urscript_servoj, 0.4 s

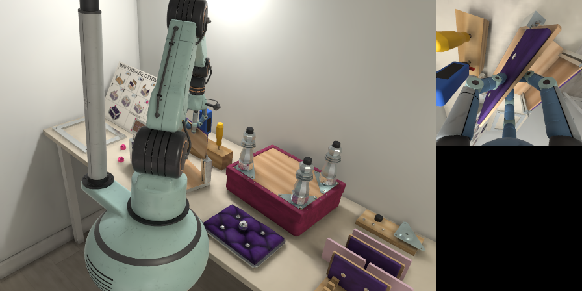R joints -34 34 100 0 44 -131, 418 296 209, -3 2 -100, -97 24 3, 21, tips 0 -14 146, 17 12 146, -19 11 146. Torso joints 321. Base. Camera -518 -605 903, 66 55 -51, 66 -75 6
servoj([-0.5984, 0.5864, 1.7424, -0.0079, 0.7671, -2.2915])
rq_move(217)
set_thumb([0.000, -0.014, 0.146])
set_index([0.017, 0.012, 0.146])
set_middle([-0.019, 0.011, 0.146])
set_torso([0.321])
set_base([0.000, 0.000, 0.0000])

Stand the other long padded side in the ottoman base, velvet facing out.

servoj([-0.5978, 0.5946, 1.7463, -0.0071, 0.7534, -2.2926])
rq_move(242)
set_thumb([0.000, 0.003, 0.137])
set_index([0.012, 0.000, 0.142])
set_middle([-0.014, -0.001, 0.142])
